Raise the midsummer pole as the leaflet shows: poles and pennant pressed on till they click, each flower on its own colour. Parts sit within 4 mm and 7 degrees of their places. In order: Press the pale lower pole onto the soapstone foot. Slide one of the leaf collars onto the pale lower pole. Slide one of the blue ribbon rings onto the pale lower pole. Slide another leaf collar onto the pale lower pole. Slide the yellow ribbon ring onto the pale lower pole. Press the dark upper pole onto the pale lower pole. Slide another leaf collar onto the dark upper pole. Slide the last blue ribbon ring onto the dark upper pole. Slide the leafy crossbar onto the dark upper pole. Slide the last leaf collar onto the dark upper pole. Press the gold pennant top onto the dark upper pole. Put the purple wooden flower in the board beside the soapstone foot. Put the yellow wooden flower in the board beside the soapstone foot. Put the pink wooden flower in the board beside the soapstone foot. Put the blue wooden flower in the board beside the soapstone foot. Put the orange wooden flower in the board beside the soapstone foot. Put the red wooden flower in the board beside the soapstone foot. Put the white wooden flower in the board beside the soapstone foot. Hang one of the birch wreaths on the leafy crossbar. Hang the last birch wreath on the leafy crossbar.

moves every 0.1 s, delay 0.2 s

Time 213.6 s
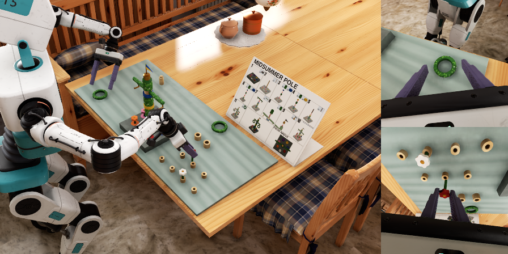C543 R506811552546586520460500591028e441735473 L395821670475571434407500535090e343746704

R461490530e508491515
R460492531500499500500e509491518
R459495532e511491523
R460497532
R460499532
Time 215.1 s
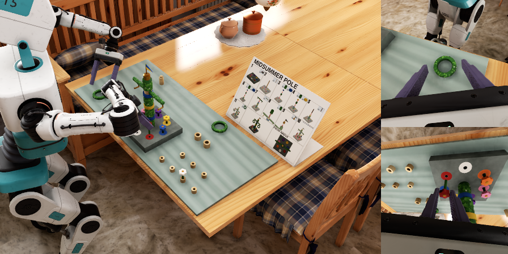C543 R461807586547586521458501591028e452728504 L395821670475571434407500536090e343746704

R499518500
R500521500
R500519501
R500513501
R499507500
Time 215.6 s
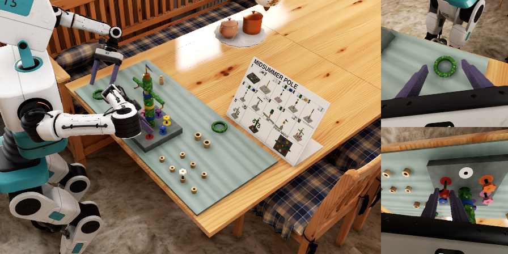C543 R461816586547586520459501591028e454733506 L395821670475571434406500535090e343746704

hold
hold
R500502500500500501520
hold
hold
hold
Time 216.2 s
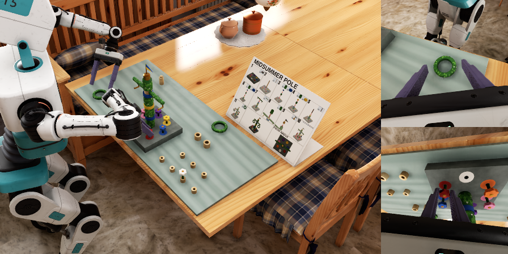C543 R461818587547586521458501591028e454734507 L395821670475571434406500535090e343746704

R500501500
hold
hold
hold
hold
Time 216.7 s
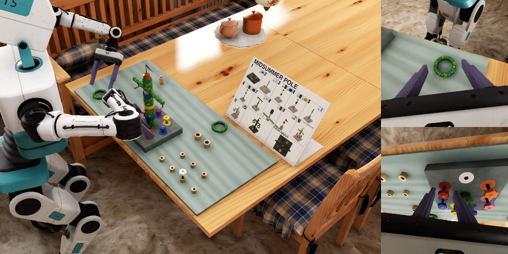C543 R461818587547586521458501591048e454735507 L395821670475571434407500535090e343746704

R500499499
R498493499
R496487498
R496481492e496486492
R499479485
R506479476
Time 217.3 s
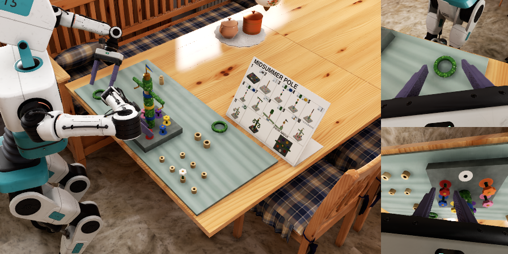C543 R460815586547586521458501591048e453733506 L395821670475571434406500535090e343746704

R513482467
R519486461
R522491457e476502448
R525496456e473506451
R526499457500501501500e472512456
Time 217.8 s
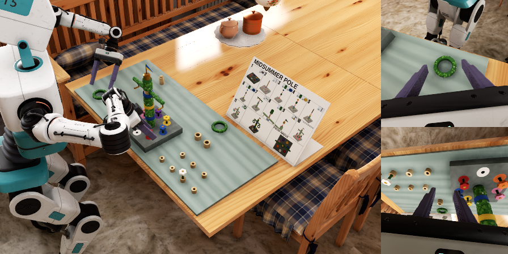C543 R466805569547586521458500591048e447729486 L395821670475571434406500535090e343746704

R528501457e471513461
R528504458
R529506459
R528509459
R527511463
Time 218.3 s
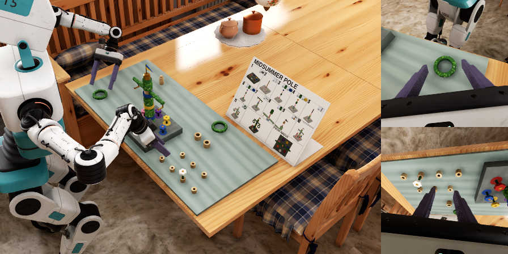C543 R481805546546586521459500591048e432735462 L395821670475571434406500535090e343746704

R524512470
R517510479
R511506488
R505503494
hold
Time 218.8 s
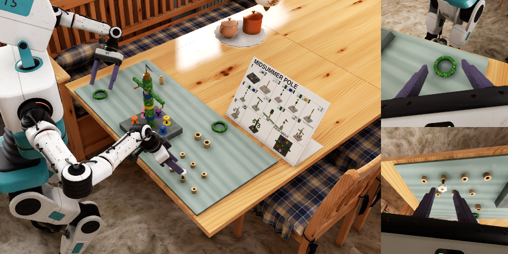C543 R493811530546587521459500591048e423741453 L395821670475571434406500535090e343746704

hold
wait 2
R500500501
hold
R500500501
hold
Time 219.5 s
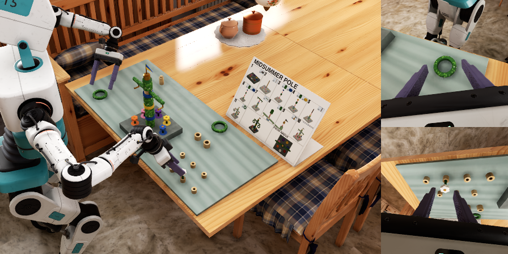C543 R494811529546586521459500591048e422741453 L395821670475571434407500535090e343746704

hold
R503507502
R507515503
R508518504
R508517504500500500475e510496508
R506512502
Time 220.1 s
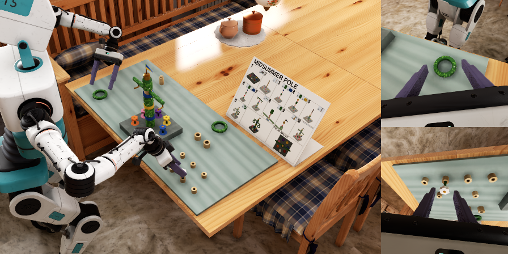C543 R496815530546586521459500591048e424741455 L395821670475571434407500535090e343746704

R503506501
R501503500
hold
hold
hold
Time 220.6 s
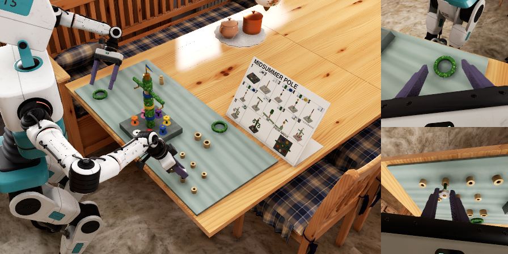C543 R498820531546586521459500591028e428740457 L395821670475571434407500535090e343746704

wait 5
R500493499
R499484500
R498476501
R496471504500498500500
R489468513500493500500
R481466521500488501500
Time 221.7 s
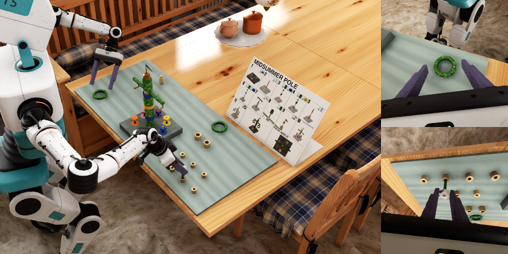C543 R497814531546586521459500591028e426739456 L395821670475571434407500535090e343746704

R475469528500484501500
R472473533500482500500
R470479536500482500500e506489506
R468484537500482500500
R467489539500481501500
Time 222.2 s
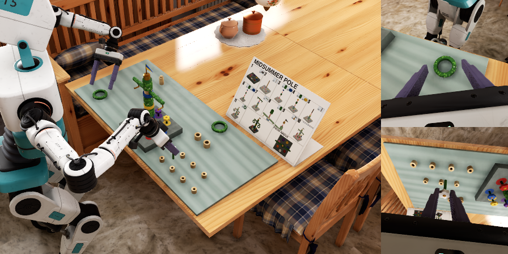C543 R487797543540586531439500579028e425737456 L395821670475571434407500535090e343746704

R467494540501481501500
R467499540501482501500
R467502541501482500500e517489520
R469507541500481500500e519489523
R470512540500481500500e520492527
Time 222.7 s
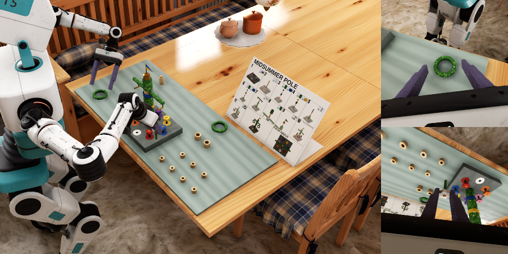C543 R467792567525587543414500551028e434730466 L395821670475571434407500536090e343746704

R471517538501482501500e520498529
R472520536501482501500e519499530
R476523533501485500500e518503529
R480524528501488500500
R487520518501493500500
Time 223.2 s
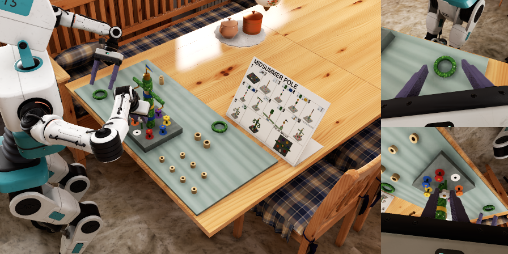C543 R452799586510587549402499522028e443727479 L395821670475571434407500536090e343746704

R494515508500497500500
hold
R500502500
hold
hold
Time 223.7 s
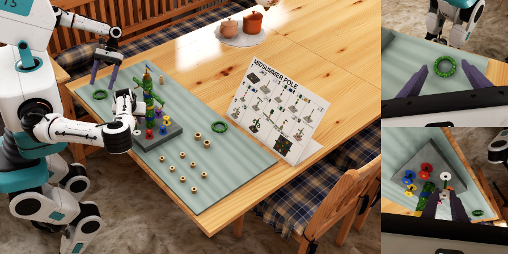C543 R446808594504587550400499510028e448730488 L395821670475571434407500535090e343746704

R501505500
R501511500
R501518500
R500520499
R500518499
R500513500
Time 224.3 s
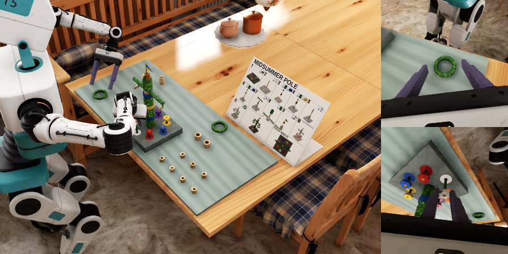C543 R446813594504587550400499510028e449733489 L395821670475571434406500535090e343746704

hold
R500502500
hold
hold
R500501500500500500520
hold
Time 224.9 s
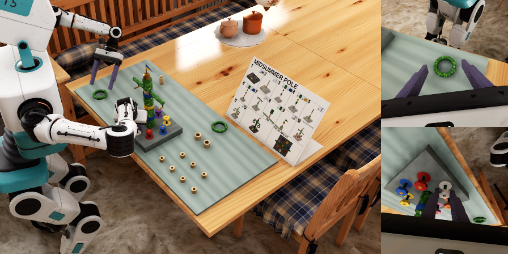C543 R446818594504586550400499510028e450736489 L395821670475571434406500535090e343746704

hold
hold
hold
hold
hold
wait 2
